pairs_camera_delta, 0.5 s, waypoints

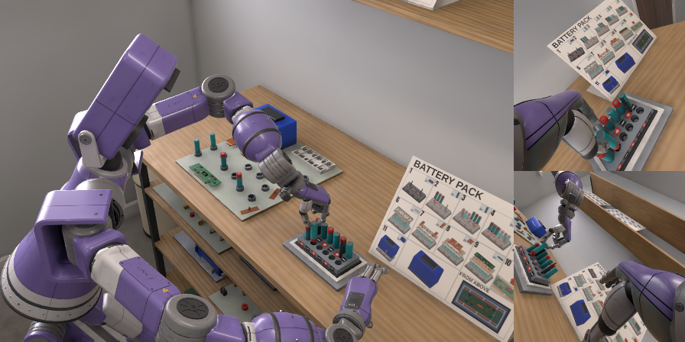R 255 282 1247, 54 24 80, 13 -97 20, 96, tips 15 -12 123, 21 106 124, 4 106 125, -13 107 122. L 159 141 1522, 3 82 57, -98 14 -16, 7, tips 15 -30 124, 16 -59 125, 7 -44 66, -10 -41 58. Base. Camera 1105, -3 -82 -57

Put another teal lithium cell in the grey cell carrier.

R: position x=+0 y=+0 z=+0 thumb thumb_x=+0 thumb_y=+0 thumb_z=+0 index index_x=+0 index_y=+0 index_z=+0 middle middle_x=+0 middle_y=+0 middle_z=+0 ring ring_x=+0 ring_y=+0 ring_z=+0 | L: position x=+0 y=+18 z=+15 rotation rx=+0.0 ry=+0.1 rz=-0.2 grip=-7 thumb thumb_x=+1 thumb_y=-7 thumb_z=-2 index index_x=+1 index_y=+7 index_z=-2 middle middle_x=+0 middle_y=+0 middle_z=+0 ring ring_x=+0 ring_y=+0 ring_z=+0 | base forward=+0 left=+0 turn_left=+0.0
